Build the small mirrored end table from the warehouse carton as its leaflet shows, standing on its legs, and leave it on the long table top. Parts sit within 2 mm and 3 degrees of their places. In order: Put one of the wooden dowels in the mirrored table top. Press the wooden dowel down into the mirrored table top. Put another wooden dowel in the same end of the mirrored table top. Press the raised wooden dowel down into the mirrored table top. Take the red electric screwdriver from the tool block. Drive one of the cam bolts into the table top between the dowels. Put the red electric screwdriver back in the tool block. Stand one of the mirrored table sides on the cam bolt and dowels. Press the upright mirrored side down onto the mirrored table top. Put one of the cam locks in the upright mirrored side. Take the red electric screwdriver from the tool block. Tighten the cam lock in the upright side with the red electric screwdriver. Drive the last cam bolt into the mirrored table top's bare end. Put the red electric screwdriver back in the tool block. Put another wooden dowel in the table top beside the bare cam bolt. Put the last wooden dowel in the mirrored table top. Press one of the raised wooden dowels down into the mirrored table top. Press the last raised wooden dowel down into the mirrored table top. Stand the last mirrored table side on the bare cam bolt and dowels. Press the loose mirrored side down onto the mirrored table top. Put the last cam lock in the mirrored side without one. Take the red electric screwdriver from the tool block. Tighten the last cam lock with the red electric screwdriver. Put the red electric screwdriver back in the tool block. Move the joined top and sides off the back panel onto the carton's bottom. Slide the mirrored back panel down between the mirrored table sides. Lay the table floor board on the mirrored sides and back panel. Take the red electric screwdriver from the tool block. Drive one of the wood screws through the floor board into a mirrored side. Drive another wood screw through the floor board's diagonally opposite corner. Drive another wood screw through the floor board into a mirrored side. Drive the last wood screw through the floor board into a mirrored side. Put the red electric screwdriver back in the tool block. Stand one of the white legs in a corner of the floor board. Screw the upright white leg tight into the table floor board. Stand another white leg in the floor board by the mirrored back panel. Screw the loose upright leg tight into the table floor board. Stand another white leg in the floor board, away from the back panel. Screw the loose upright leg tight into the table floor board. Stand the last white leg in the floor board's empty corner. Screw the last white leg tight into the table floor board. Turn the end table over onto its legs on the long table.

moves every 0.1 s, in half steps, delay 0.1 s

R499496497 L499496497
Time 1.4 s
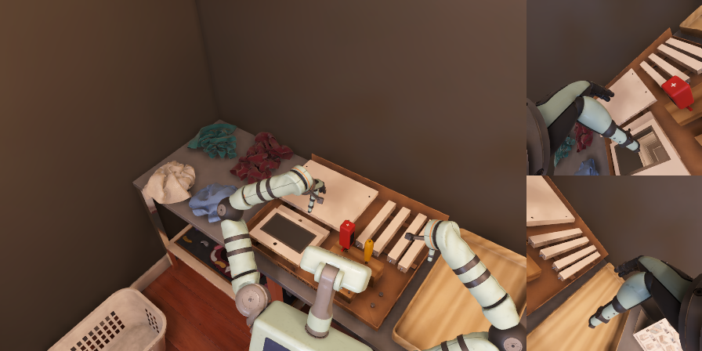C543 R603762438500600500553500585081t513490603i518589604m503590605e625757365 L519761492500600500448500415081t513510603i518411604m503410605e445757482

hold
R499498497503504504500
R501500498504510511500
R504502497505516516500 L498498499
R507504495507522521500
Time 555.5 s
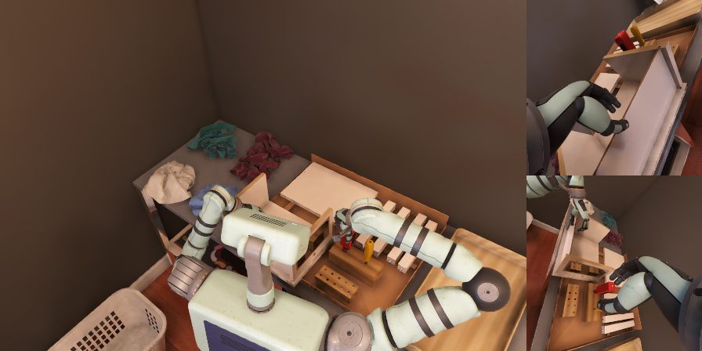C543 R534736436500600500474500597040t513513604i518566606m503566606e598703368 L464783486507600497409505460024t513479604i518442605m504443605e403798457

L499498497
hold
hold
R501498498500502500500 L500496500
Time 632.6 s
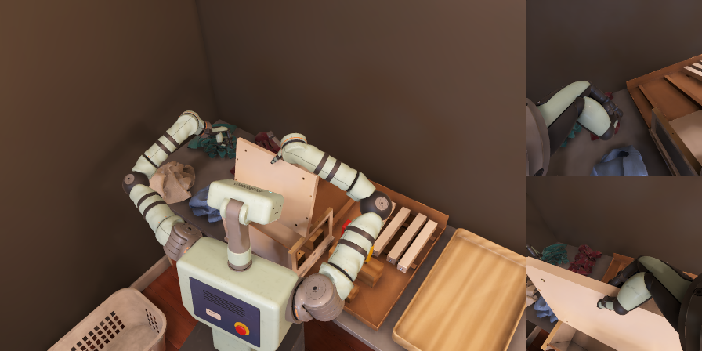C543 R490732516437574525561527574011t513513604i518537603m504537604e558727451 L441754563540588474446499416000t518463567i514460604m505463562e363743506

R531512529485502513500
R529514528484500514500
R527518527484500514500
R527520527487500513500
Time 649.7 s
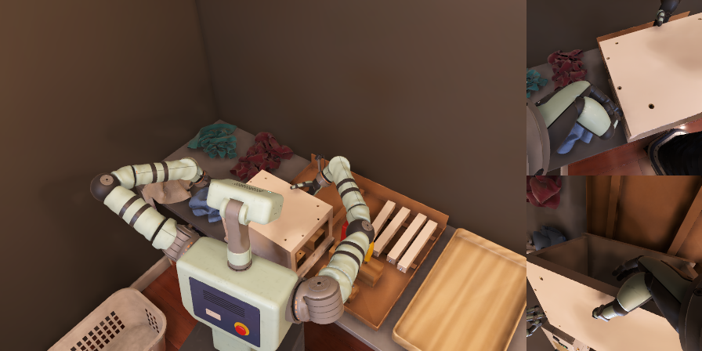C543 R501788527403509480507599509066t513500604i518578605m503578605e551767458 L434784519527583452450470419000t518463567i514460605m505463562e351719480

R504492497t500499500i500501500m500501500 L496496498
R510488498t500497500i500503500m500503500 L495494502
R518482500m500503500e492496507 L491488505
R523476503e489492508 L488480505
R530472506e486482511 L490470506
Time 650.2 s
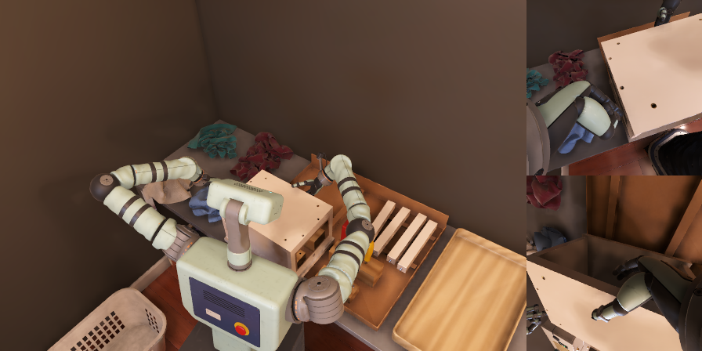C543 R503786527403509480507599509071t513498604i518581605m503581605e551766459 L433783520527583452450470419000t518463567i514460605m505463562e351719479

R538468508e479474514 L492460507501502498500
R543462508e473466518 L504458506507510495500
R544454506e467456522 L519462507513516491500
R536448500504496497500e471450519 L538470510521526488500
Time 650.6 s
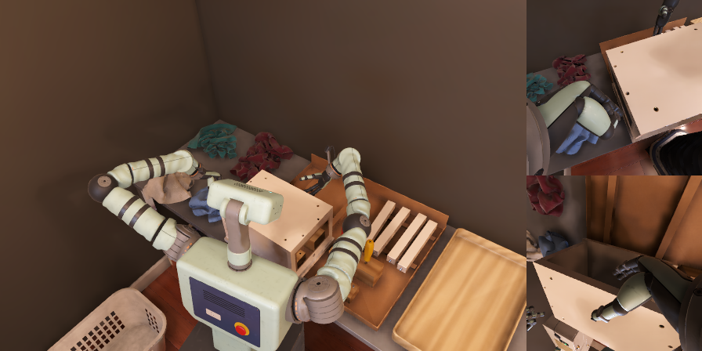C543 R511780530402509480507599509072t513497604i518581605m503581605e548761461 L432776522527584453446473420000t518463567i514460605m505463562e351718477

R529448490508490493500 L550476511529534483500
R518456478515480483500 L556480512532538480500
R508468466521470475500 L559478511533540478500
R504478460525464472500 L559480511533540478500
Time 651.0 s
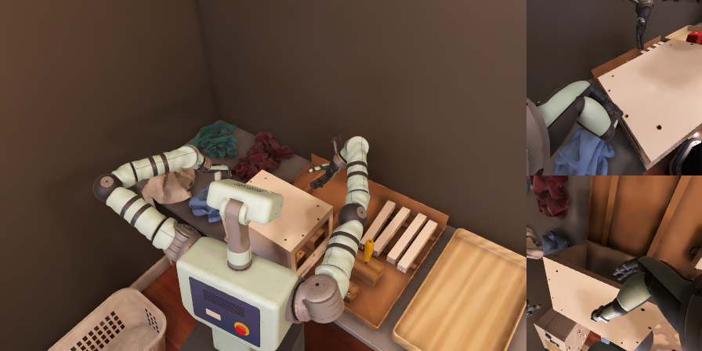C543 R517770529405517473513598516072t513497604i518581605m503581605e546753463 L441771525527589463426495432000t518463567i514460605m505463562e351725485

R504482460529462469500 L558480513533540478500
R503484462529460468500e527488486 L558482513533540478500
R504486464529458469500e525480486 L559482511533538478500
R505486467529458469500e526474484 L559482511533538478500
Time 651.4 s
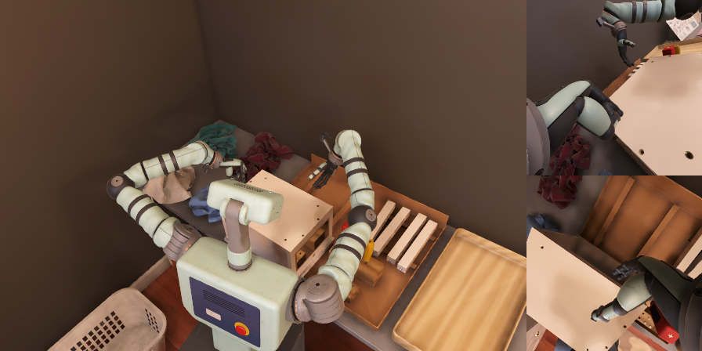C543 R519767520423546455527587542072t513497604i518581605m503581605e553752459 L455767529532592477411521461000t518463567i514460605m505463562e355737497

R507484468529460468500e524474483 L556482512533538478500
R511486470529460469500e522482482 L555482511530538479500
R511486470529460469500e522484482 L549484509529534483500
R511488470529460469500e521494484 L537488507522524487500
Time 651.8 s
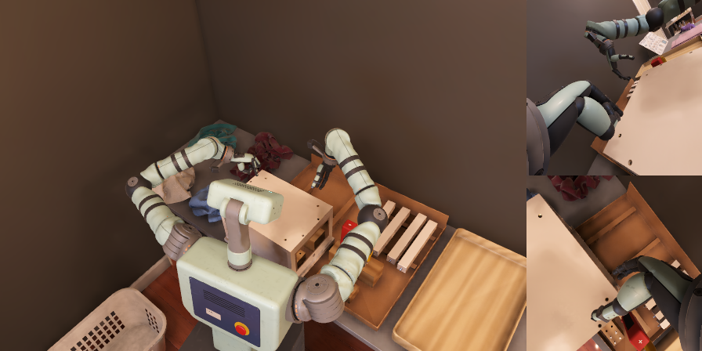C543 R521766514453572448528567568072t513497604i518581605m503581605e559747455 L467764533541590488409541496000t518463567i514460605m505463562e364751508

R512486472529460469500e518502487 L525490503513516491500
R512486472529460468500e522500482 L512494499507508495500
R514488471529460468500
R514488471527460469500
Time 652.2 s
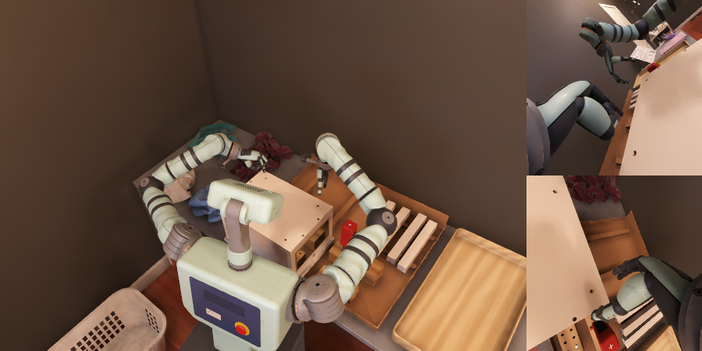C543 R526764508493592461515540590072t513497604i518581605m503581605e567746449 L473762535547588493413547514000t518463567i514460605m505463562e371757513

R515488474527460469500
R517490475529460469500
R517492475529460469500e520534478
R520492474528460467500
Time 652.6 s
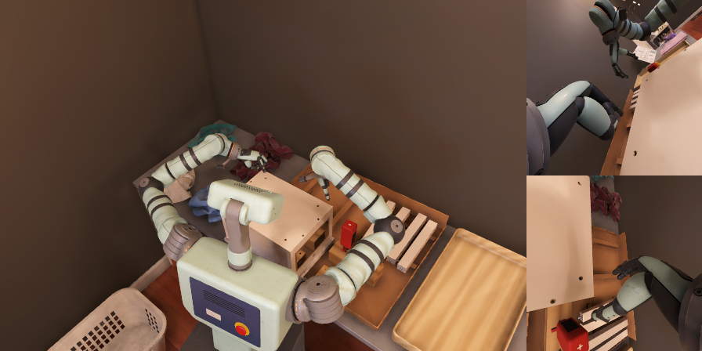C543 R530762503525596485493517598072t513497604i518581605m503581605e571752444 L473762535547588493413547513000t518463567i514460605m505463562e371757513

R520492474528460467500
R520494477529462469500
R522494478529462469500
R524494478528460467500
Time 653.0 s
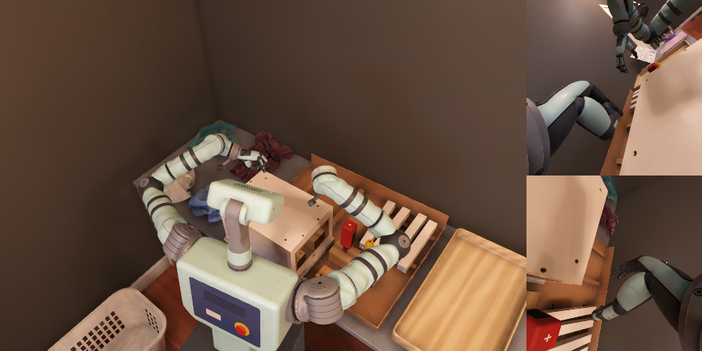C543 R535761499547586517465500594072t513497604i518581605m503581605e574766439 L473762535547588493413547513000t518463567i514460605m505463562e371757513

R525496481528460467500e483606476
R527496482529460468500e474610471
R530496484529460468500e472604462
R535496488529462468500e473592455
